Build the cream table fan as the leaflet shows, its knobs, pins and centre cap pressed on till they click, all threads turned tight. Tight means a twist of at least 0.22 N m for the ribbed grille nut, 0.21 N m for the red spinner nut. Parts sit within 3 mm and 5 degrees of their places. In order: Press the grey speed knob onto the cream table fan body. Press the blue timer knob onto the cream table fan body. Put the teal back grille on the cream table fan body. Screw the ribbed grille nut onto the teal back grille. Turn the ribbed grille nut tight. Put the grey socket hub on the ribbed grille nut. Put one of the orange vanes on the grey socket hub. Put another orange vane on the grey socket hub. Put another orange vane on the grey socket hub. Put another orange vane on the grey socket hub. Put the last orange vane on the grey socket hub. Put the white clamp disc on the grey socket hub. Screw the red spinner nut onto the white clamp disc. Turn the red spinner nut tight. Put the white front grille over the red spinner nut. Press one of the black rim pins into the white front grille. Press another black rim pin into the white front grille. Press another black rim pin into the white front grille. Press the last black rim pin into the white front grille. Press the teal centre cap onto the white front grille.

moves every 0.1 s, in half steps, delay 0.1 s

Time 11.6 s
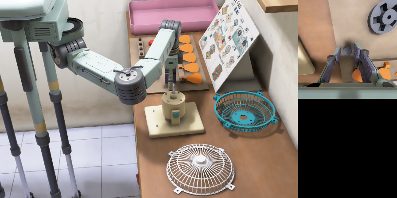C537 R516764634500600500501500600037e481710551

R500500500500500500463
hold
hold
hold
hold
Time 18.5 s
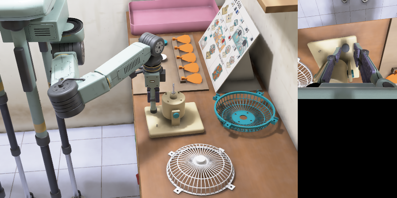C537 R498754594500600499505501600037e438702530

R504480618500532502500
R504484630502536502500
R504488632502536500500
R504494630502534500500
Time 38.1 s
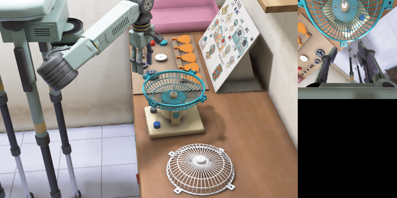C537 R490718602501600502454502411058e434683534

R492534622500426500500
R494544620500426502500
R494550616500430502500
R494554616502430500500
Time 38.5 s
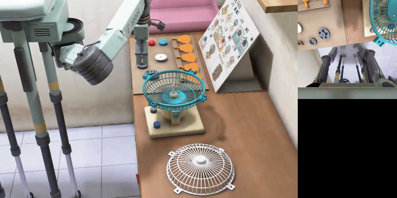C537 R488727628499600500507500400058e461683544

R494560614502432500500
R494564610502434500500
R492568608502434498500e604528592
R494570604502436498500
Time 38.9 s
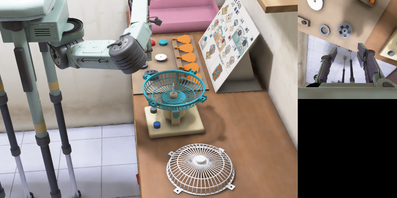C537 R487740652499600499555500417058e485686562

R494570600502440498500
R494568590502446500500
R496556568502458500500
R498540546502472498500
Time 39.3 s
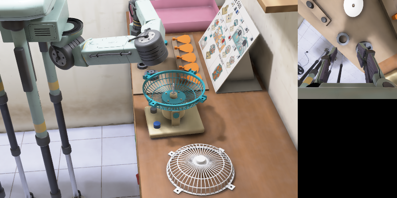C537 R486754671499600499584500445058e500693582

R500520522502488498500
hold
hold
hold
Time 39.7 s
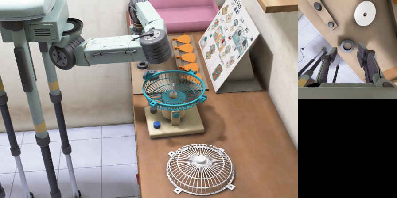C537 R486757674500600500587500450058e501694585

R502514502
R502526504
R500526502
R500524500
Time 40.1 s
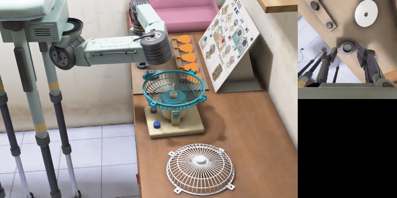C537 R486761674500600500587500450058e502696586

R500518500
R500512500
hold
hold
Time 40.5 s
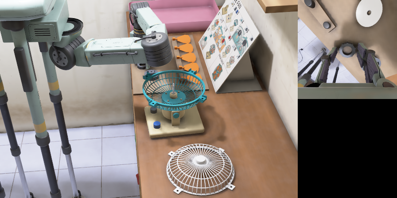C537 R486764674500600500587500450058e502697586

R500500500500498500460
R500500500500498500460
R500500500500500500460
R500500500500500500460
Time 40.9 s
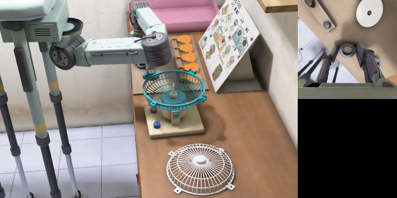C537 R486764674500600500587500450048e502697586

R500500500500500500460
R500500500500500500490
R500500500500500500490
R500500500500500500490
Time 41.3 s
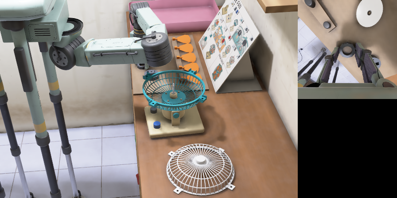C537 R486764674500600500587500451046e502697586

hold
hold
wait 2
R502476494500496500500
R506450484500490500500
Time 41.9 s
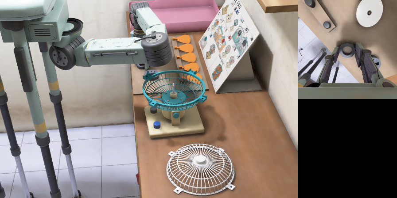C537 R486763674500600500587500451045e502696585

R514432460500472500500e478490454
R522424434500452500500e466502430
R528426414500440500500e456512414
R532430404498434500500e444498412
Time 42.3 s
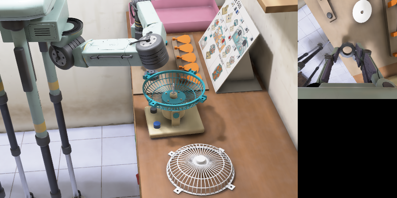C537 R490748664501600501597500475045e495696571

R532434400498430502500e430476414
R532440402498428502500e422466420
R534442398498426500500e416468426
R534446396498426500500e414474432
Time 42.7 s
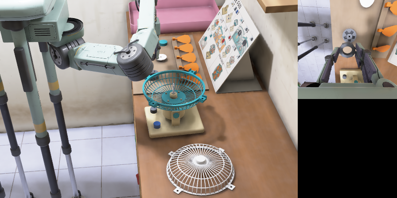C537 R496734642500600501596500527045e478690553

R534450396498428500500e414474442
R534452396498426500500e414470452
R534454396498424500500e420474462
R536458394498424500500e430482470
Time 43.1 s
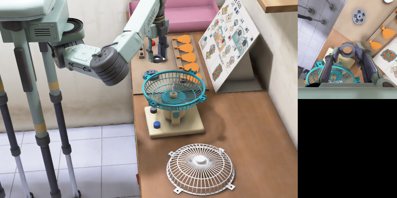C537 R504723619500600500567500574045e459685542

R536464394500424498500e438488476
R536466390500420498500e444490480
R536474390498422500500e454490486
R534486400498428500500e466494490
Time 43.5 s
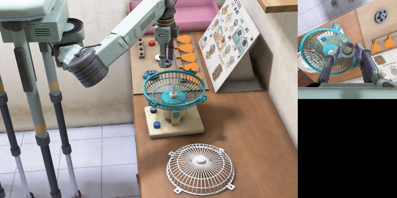C537 R511715596500600501516499599045e447683537

R528504420498440498500e472498492
R518526446498460498500e484514490
R510554470498478498500
R504572492498492500500
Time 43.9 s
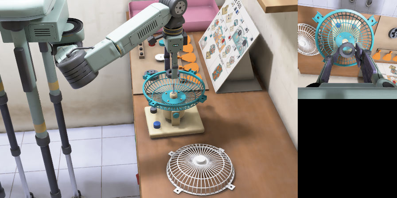C537 R516717580500600500477500597045e443687535

R502570500
R500554502
R500530500
R500510500
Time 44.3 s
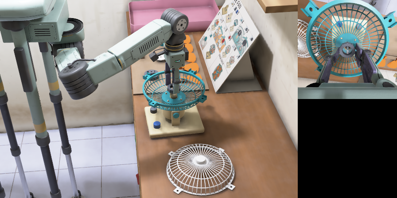C537 R516731579500600499476501597045e443693533

hold
hold
hold
R500506500
R498512502
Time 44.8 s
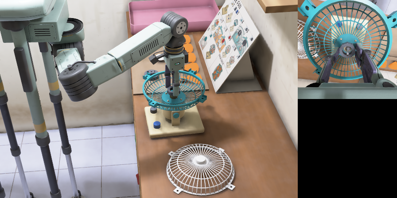C537 R517732579500600499476500597045e443693533

R498512502
R500510500
R500508498
R500508500
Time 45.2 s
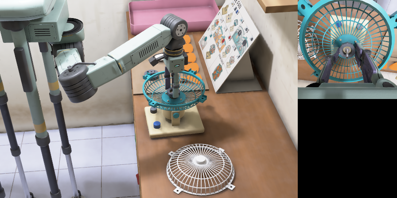C537 R516734580500600500476500597045e442694532

R500506500
hold
R500502500
hold
hold
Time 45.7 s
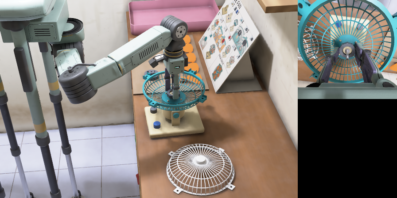C537 R516735580500600499476500597045e442695532

R500502500500546500500
R500502500500594500500
R500502500500612500500e484458508
R500502500500610500500
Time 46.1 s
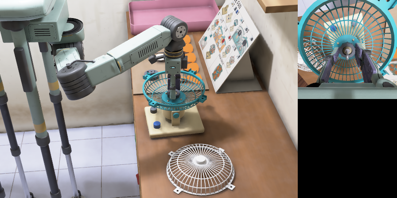C537 R516735580500600500530500595045e440689533

R500502500500612500500
R500502500500610500500
R500502500500612500500e494482506
R500502500500614500500e500496502
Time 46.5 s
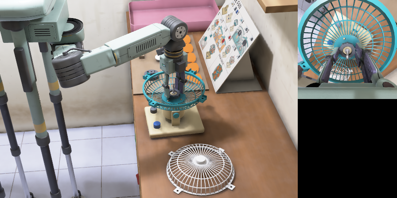C537 R516735580500600500591500541045e438682535

R500502500500610500500e502506498
R500502500498614500500e500500500
R500502500498614500500e502502500
R500500500500610500500e500500500
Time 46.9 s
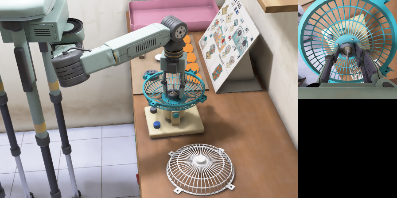C537 R516735580500600500591500459045e438683535

R500500500500612500500e502502500
R500500500500610500500e500496502
R500500500500612500500e502500500
R500500500500610500500e500498500
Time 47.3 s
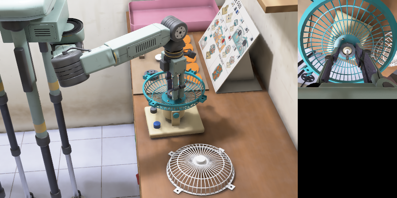C537 R517735580500600500530500405045e438682535

R500500500500612500500e502502500
R500500500500612502500e500496502
R500500500500614502500e502500500
R500500500500610500500e502508498
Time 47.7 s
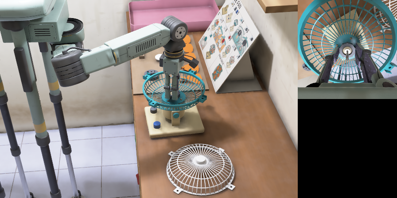C537 R517735580500600500448500414045e438682535

R500500500500610500500e500502500
R500500500500612500500e502502500
R500500500500612500500e500498500
R500500500500610502500e502500500
